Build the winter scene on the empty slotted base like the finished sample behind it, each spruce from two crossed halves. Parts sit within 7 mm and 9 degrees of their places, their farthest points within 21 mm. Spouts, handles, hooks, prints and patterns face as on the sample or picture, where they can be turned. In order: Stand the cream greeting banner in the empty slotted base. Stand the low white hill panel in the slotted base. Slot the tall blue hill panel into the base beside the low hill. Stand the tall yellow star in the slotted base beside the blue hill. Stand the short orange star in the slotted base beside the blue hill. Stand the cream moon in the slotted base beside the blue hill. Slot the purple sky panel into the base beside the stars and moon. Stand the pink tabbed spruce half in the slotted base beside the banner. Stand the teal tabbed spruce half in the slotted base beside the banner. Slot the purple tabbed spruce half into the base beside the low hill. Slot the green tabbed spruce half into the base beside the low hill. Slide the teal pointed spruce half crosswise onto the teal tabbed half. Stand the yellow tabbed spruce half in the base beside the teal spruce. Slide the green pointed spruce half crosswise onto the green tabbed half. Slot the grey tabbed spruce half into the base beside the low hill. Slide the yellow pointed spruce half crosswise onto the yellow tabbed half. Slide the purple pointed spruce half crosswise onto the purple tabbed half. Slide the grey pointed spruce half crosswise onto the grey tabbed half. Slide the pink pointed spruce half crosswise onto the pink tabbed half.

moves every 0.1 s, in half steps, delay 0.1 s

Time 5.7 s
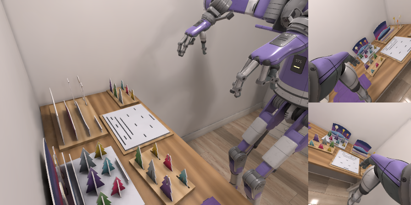C531 R544557458500600500405500470096t515488623i524605624m506606625r490540566e580509539 L565550357500600500595500530096t515512623i523394624m506394625r490459566e645506316

B547481526
B553478530
L499500498 B559476534
R500500500 B562475536
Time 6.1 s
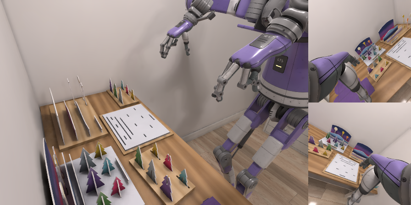C531 R520558450500600500407500463096t515488623i524605624m506606625r490540566e549509534 L549551351500600500593500538096t515512623i523394624m506394625r490459566e633506317

B563475536
B561476534
B558477533
B551479529
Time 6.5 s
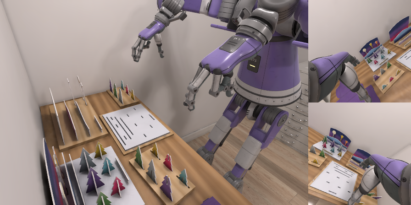C531 R491558437500600500412500453096t515488623i524605624m506606625r490540566e511509524 L530551342500600500588500547096t515512623i523394624m506394625r490459566e617506317

B544482525
B536485521
B525489515
B514494508
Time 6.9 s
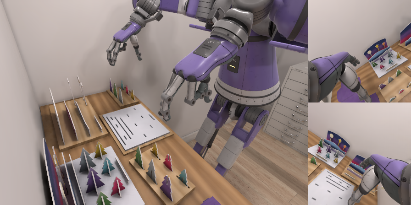C531 R472558427500600500415500447096t515488623i524605624m506606625r490540566e489509516 L518551334500600500585500553096t515512623i523394624m506394625r490459566e608506316

hold
hold
hold
hold
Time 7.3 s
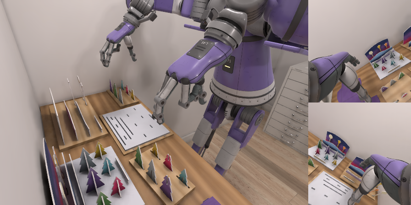C531 R471558425500600500416500446096t515488623i524605624m506606625r490540566e488509515 L517551333500600500584500554096t515512623i523394624m506394625r490459566e607506315

hold
hold
hold
hold
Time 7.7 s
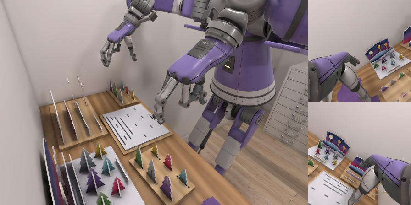C531 R471558425500600500416500446096t515488623i524605624m506606625r490540566e488509515 L517551333500600500584500554096t515512623i523394624m506394625r490459566e607506315

hold
hold
hold
R503500498498502497500
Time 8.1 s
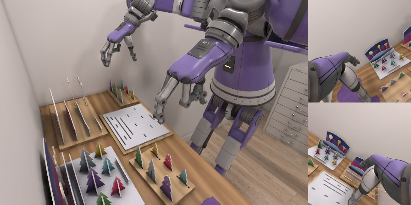C531 R470558425500600500416500446096t515488623i524605624m506606625r490540566e488509515 L517551333500600500584500554096t515512623i523394624m506394625r490459566e607506315

R506502495495504494500
R511506492492508489500
R517508490489512481500
R522508486485516476500
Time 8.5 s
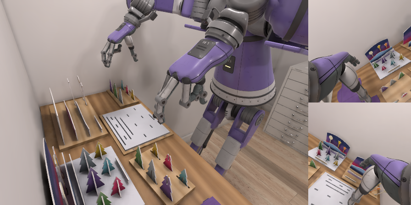C531 R473558424506600495414503450096t515488623i524605624m506606625r490540566e488509515 L517551333500600500584500554096t515512623i523394624m506394625r490459566e607506315

R525508484481520471500
R530508480479526465500
R533506478478530459500
R535502474476534453500
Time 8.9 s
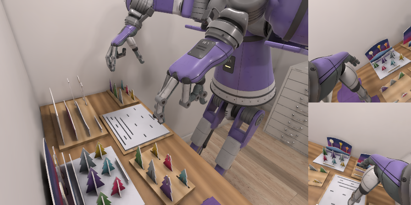C531 R479560420526594480409517463096t515488623i524605624m506606625r490540566e488511515 L517551333500600500584500554096t515512623i523394624m506394625r490459566e607506315

R539498472474540447500
R540496470475544442500
R539492469474548435500
R533486468476552431500
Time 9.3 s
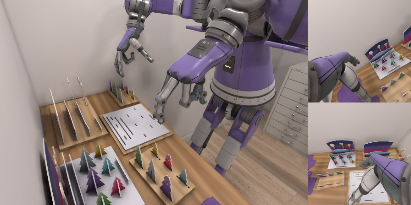C531 R488559412550573452414548484096t515488623i524605624m506606625r490540566e488513516 L517551333500600500584500554096t515512623i523394624m506394625r490459566e607506315

R531480467479558424500
R525476467481562417500
R519472469484566410500
R510470470487566405500
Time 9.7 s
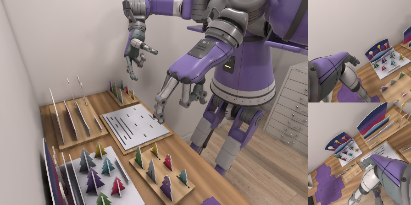C531 R494553404552533421451587504096t515488623i524605624m506606625r490540566e489516516 L517551333500600500584500554096t515512623i523394624m506394625r490459566e607506315

R503468473491568397500
R495470476495568395500
R487472479498568390500e506520508
R482466479495566379500e506524505
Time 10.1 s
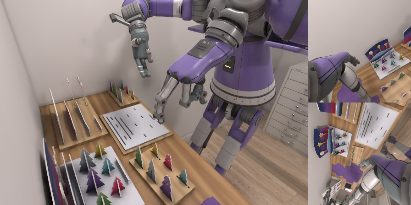C531 R493545398518500402527596504096t515488623i524605624m506606625r490540566e489519517 L517551333500600500584500554096t515512623i523394624m506394625r490459566e607506316

R472448469481564380500e504524502
R460428460464560397500
R450426462458554419500
R435436476459554431500
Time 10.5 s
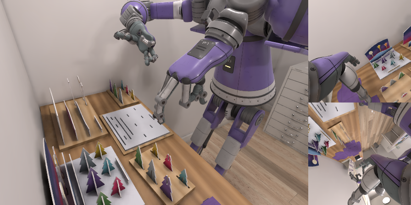C531 R484533391468489406582546466096t515488623i524605624m506606625r490540566e490524517 L517551333500600500584500554096t515512623i523394624m506394625r490459566e607506315

R421456491463558430500
R416480507469560431500
R413502520473562430500e502530493
R415528533481562430500e504534492
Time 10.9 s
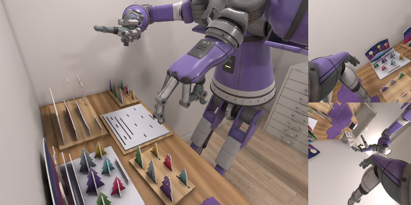C531 R468525391432493427573498432096t515488623i524605624m506606625r490540566e490527516 L517551333500600500584500554096t515512623i523394624m506394625r490459566e607506315

R426550542489560434500e504530495
R440556547496558444500e501526492
R460550547504552455500e499528486
R481540541511544467500e497528482
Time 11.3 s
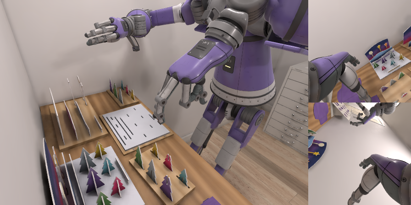C531 R450537402411530467522464409096t515488623i524605624m506606625r490540566e490534514 L517551333500600500584500554096t515512623i523394624m506394625r490459566e607506315

R492536540513540471500e496528478
R503532538505538459500e498528477
R510534537492540442500e498526477
R519534536478544429500e498524477
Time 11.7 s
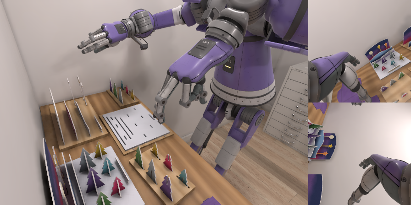C531 R449545411418557494485468407096t515488623i524605624m506606625r490540566e490540510 L517550333500600500584500554096t515512623i523394624m506394625r490459566e607505316

R528534531474544427500e497524480
R534528529477542432500e497522480
R537524527482538439500e499520481
R538518524486534448500e501516484
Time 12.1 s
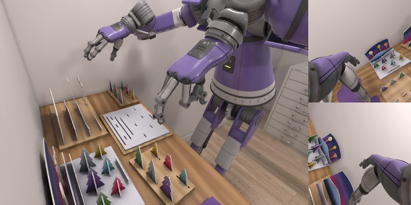C531 R457553418455589501442472423096t515488623i524605624m506606625r490540566e490544507 L517551333500600500584500554096t515512623i523394624m506394625r490459566e607506315

R537516523491530454500e502514486
R535510521493526460500e501512487
R530510517495520466500e500512490
R526508515498516474500e500512490
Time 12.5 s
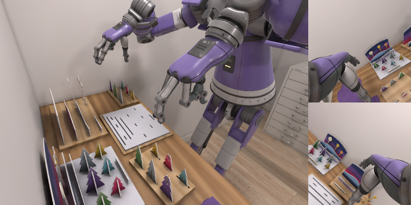C531 R465556423483599500423487438096t515488623i524605624m506606625r490540566e490546505 L517551333500600500584500554096t515512623i523394624m506394625r490459566e607505316

R519502513499512481500
R513502508499508486500
R508502504
R504500502500502497500
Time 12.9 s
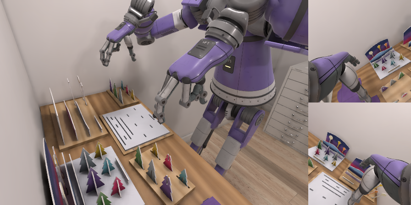C531 R470558425500600500416499446096t515488623i524605624m506606625r490540566e490548504 L517551333500600500584500554096t515512623i523394624m506394625r490459566e607506315

hold
hold
hold
R499498498t500505501i500491501m500494500
R496498498t500511501i500486501m500489500
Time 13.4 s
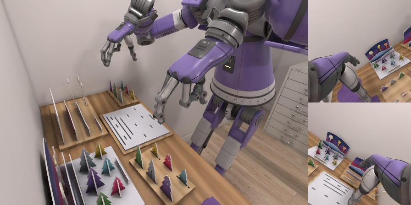C531 R471558425500600500416500446096t515488623i524605624m506606625r490540566e490548504 L517551333500600500584500554096t515512623i523394624m506394625r490459566e607506315

R493502498t500511501i500486500m500488500
R490508497t500512500i500489500m500488500
R488514497t500512500i500488500m500488500
R484520495t500513500i500487500m500488500
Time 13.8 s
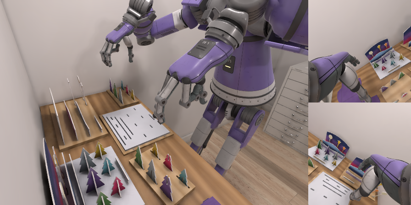C531 R469559425500600500416500446068t515504624i524586625m506589625r490540566e490549504 L517551333500600500584500554096t515512623i523394624m506394625r490459566e607506315

R481526494500502503500t500513500i500488500m500488500
R480534493t500511500i500488500m500488500
R477540492t500510500i500488500m500488500
R474546492498500501500t500509500i500488500m500488500
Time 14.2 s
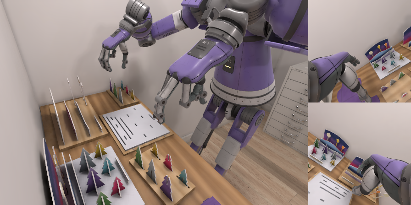C531 R464566423499600500415499447039t515518624i524570625m506574625r490540566e492551504 L517551333500600500584500554096t515512623i523394624m506394625r490459566e607506315

R471550491497500502500t500510500i500495500m500488500
R471554491498500504500t500510500i500495500m500495500
R471558491t500509500m500494500
R471558491500500503500t500502499i500496499m500497499
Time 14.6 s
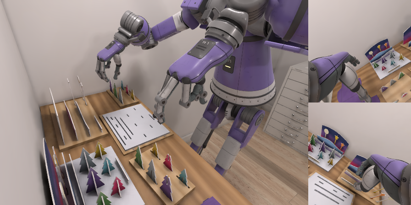C531 R458577421497600499415497447018t515530624i524562626m506564626r490540566e495555505 L517551333500600500584500554096t515512623i523394624m506394625r490459566e607506315

R471560491498500504500t500501500i500499500m500498500
R471560491t500501500i500499500m500499500
R473560490t500507498i499497499m500497499r500500499
R473560490498502501500t500501500i500499500m500499500r501500500
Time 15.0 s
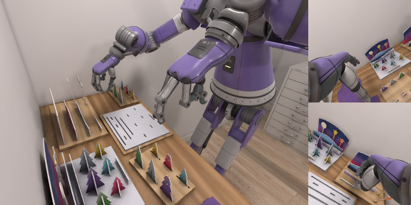C531 R452589419496600498416495447013t515532624i524560625m506561625r490540566e497559504 L517551333500600500584500554096t515512623i523394624m506394625r490459566e607506315

R474560492498502504500t500500501i500501500r500500501
R475558493498500504500t500498501r500500501
R477560492
R477558492
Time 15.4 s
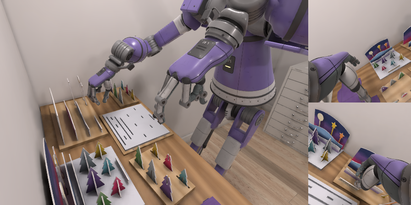C531 R447602418494600497415494447013t515533624i524561625m506560625r490540567e500564501 L517551333500600500584500554096t515512623i523394624m506394625r490459566e607506315

R482554493500500503500
R486550495498500504500
R489544496
R490538497
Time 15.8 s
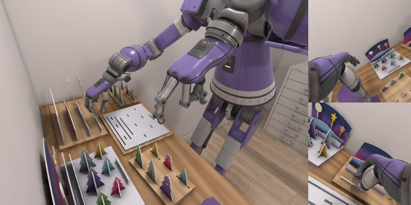C531 R444612417493600496415492447013t515533624i524561625m506560625r490540567e501566499 L517551333500600500584500554096t515512623i523394624m506394625r490459566e607506315

R494530499
R497526500
R500518500
R500512500
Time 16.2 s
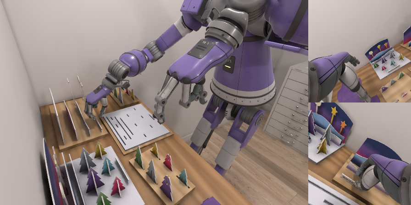C531 R443618416493600496415492447013t515533624i524561625m506560625r490540567e503569497 L517551333500600500584500554096t515512623i523394624m506394625r490459566e607506315

hold
R500502500
hold
hold
R498516501
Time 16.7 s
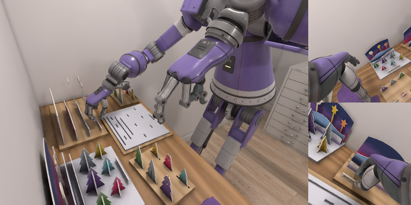C531 R443619416493600496415492447013t515533624i524561625m506560625r490540567e503569497 L517551333500600500584500554096t515512623i523394624m506394625r490459566e607506315

R498530501498502501500
R500532503
R500522500
R500512500
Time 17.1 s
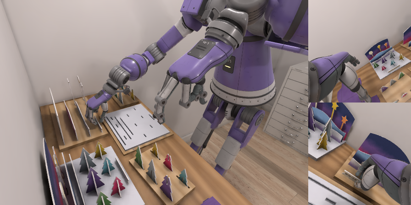C531 R442625416492600495415491448013t515533624i524561625m506560625r490540567e505571496 L517551333500600500584500554096t515512623i523394624m506394625r490459566e607506315

hold
hold
R500502500t500503500i500498500m500497500
R500504500t500505500i500496500m500495500
Ri500496500m500495500
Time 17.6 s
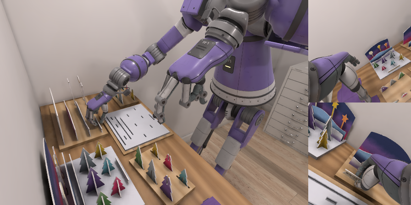C531 R442626416492600495415491448009t515535624i524559625m506558625r490540567e505571496 L517551333500600500584500554096t515512623i523394624m506394625r490459566e607506315

Rt500504500i500496500m500495500
Rt500504500i500495500m500495500
Rt500504500m500495500
R500492500t500499500i500495500m500500499
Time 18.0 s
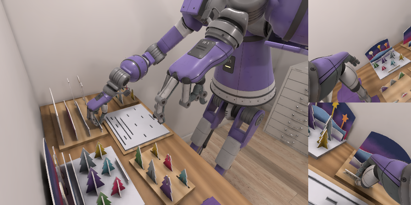C531 R442626416492600495415491448001t515538625i524554626m506553626r490540567e505571496 L517551333500600500584500554096t515512623i523394624m506394625r490459566e607506315

R501484502t500505498i499499499m500497498r500500499e490490507
R505472504t501511496i499497498m500494497r500500497
R514464505t502516494i498495497m500493496
R532460509t501511496m499494497r500500497
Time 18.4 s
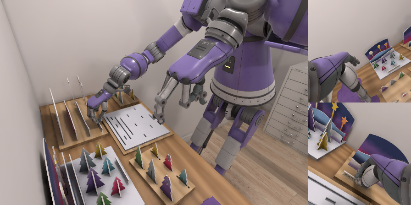C531 R444621417492600495415491448000t516543623i523552625m506551625r490540564e504569499 L517551333500600500584500554096t515512623i523394624m506394625r490459566e607506315

R549462516t501509496i499495498m499495497r500500497
R568468522t501509497r500500497
R585470527m500495498r500500497
R594478530r500500497
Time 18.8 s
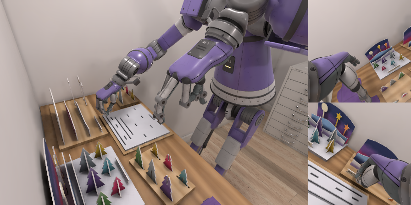C531 R457613421492600495415490448000t516544623i523552625m506551624r490540561e508568508 L517551333500600500584500554096t515512623i523394624m506394625r490459566e607506315

R600484531500498500500r500501497
R600490531r500501497e532488551
R601496532t500502500i500498500m500499500r500501497e534488547
R601502532502500499500t500499500i500499500r500501499e538492542
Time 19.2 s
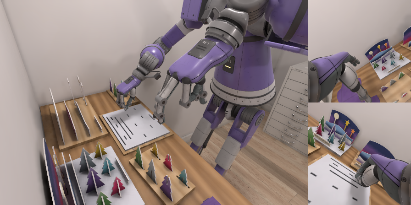C531 R475611427491599495415490448000t516544623i523552625m506550624r490541557e513566516 L517551333500600500584500554096t515512623i523394624m506394625r490459566e607506315

R600508531r500501501
R586514526t500501499r500500503
R572520524
R553526518t500502500r500500502
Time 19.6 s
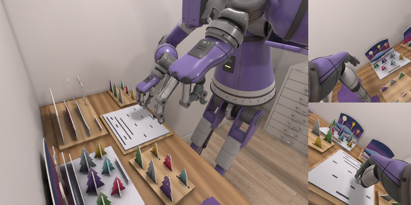C531 R496613434492600495415490448000t516542623i524552625m506551625r490542559e524566525 L517551333500600500584500554096t515512623i523394624m506394625r490459566e607506315

R538532512500498500500
R522530506r500500501
R507522502
hold
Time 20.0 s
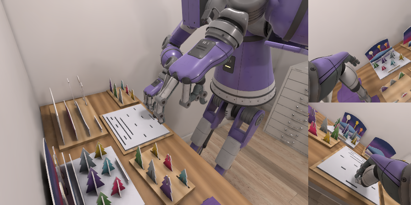C531 R502619436491600495416490447000t516542624i524552625m506551625r490542560e529566527 L517551333500600500584500554096t515512623i523394624m506394625r490459566e607506315

R500504500
hold
hold
R497492500m500500499r500500501
R492482496t499497500i500503500m500504500r500499503
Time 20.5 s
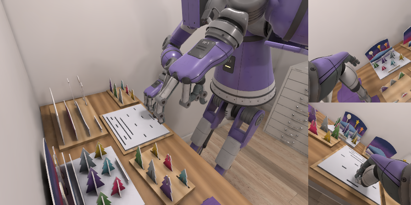C531 R502619436492600495416490447000t516542624i524552625m506551625r490542560e528566527 L517551333500600500584500554096t515512623i523394624m506394625r490459566e607506315

R477474492t499492500i501507500m500508500r500499505
R462470488t499491501i501508501m500509501r500499505
R439468481i500506501e456494480
R422472475e450496472
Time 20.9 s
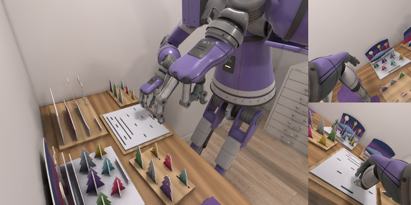C531 R494613433492600495416490447011t515534624i524560626m506560625r490540566e523566525 L517551333500600500584500554096t515512623i523394624m506394625r490459566e607506315

R406478470m500501500e449498465
R399484468e452500458
R395490465500502500500
R398498466
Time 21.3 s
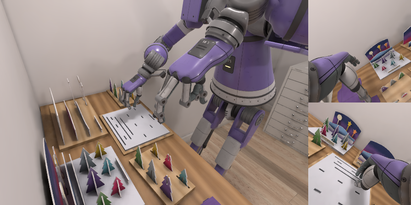C531 R474610426492600496416491447013t515533625i524561626m506561625r490540566e513566516 L517551333500600500584500554096t515512623i523394624m506394625r490459566e607506315

R395502465500500500500
R399508468
R409516470
R417524474
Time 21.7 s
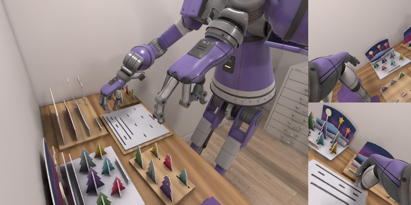C531 R452611419493600496416492447013t515533625i524561626m506561625r490540566e505567505 L517551333500600500584500554096t515512623i523394624m506394625r490459566e607506315

R439532481
R456536488
R478534494
R490526497
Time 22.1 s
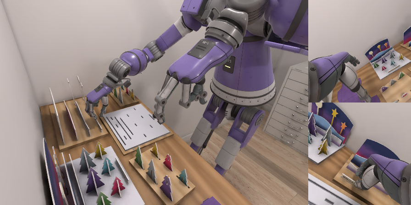C531 R442618416493600496416491447013t515533625i524561626m506561625r490540566e503569498 L517551333500600500584500554096t515512623i523394624m506394625r490459566e607506315

R500514500
hold
hold
R500500500
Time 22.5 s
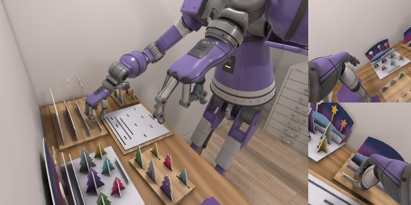C531 R442619416492600496416491447013t515533625i524561626m506561625r490540566e503569497 L517551333500600500584500554096t515512623i523394624m506394625r490459566e607506315

R500502500
R500516500499502498500
R498528501
R500530503
R500524500
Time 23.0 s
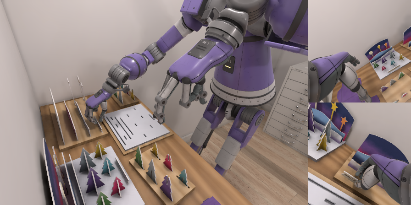C531 R442624416493600495415491448013t515533625i524561626m506561625r490540566e504571496 L517551333500600500584500554096t515512623i523394624m506394625r490459566e607506315

hold
R500504500
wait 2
R500502500t500506500i500494500m500495500
R500504500
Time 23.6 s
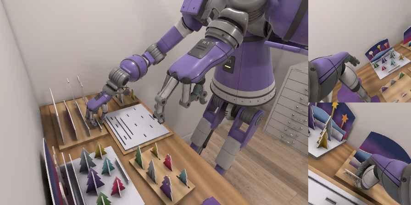C531 R442626416493600495415491448011t515534625i524560626m506560626r490540566e505571496 L517551333500600500584500554096t515512623i523394624m506394625r490459566e607506315

Rt500506500i500493500m500494500
Rt500506500i500493500m500494500
Rm500494500
Rt501507497i499496498m500498498r500500499
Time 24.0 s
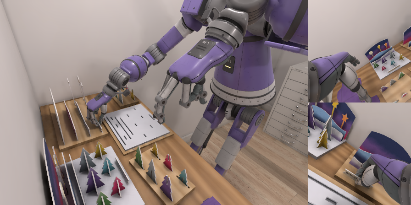C531 R442626416493600495415491448000t515539626i525553627m507554626r490540566e505571496 L517551333500600500584500554096t515512623i523394624m506394625r490459566e607506315

Rt502513495i498495497m499497497r500500497
Rt502517493i498494497m499495496
Ri498493497r500500497
R500496500i498492497m500493497r500500497
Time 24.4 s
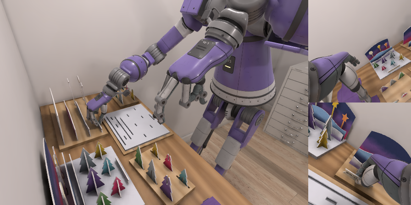C531 R442626416493600495415491448000t515541624i524554626m506554625r490540563e505571496 L517551333500600500584500554096t515512623i523394624m506394625r490459566e607506315

R500492500i498491497
R500488500r500500497e492490503
R500484500
R500482500r500501497
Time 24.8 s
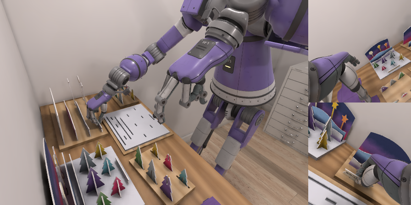C531 R442624416493600495415491448000t515541624i525553626m507554625r490540560e504570497 L517550333500600500584500554096t515512623i523394624m506394625r490459566e607505316

R500486500
R500490500
Rr500501498
hold
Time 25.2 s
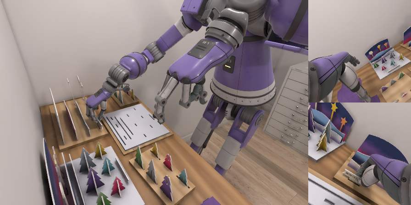C531 R442622416493600495415491448000t515541624i525553626m507554625r490542557e504569497 L517551333500600500584500554096t515512623i523394624m506394625r490459566e607506316

hold
R501492502
R507482502
R519472506
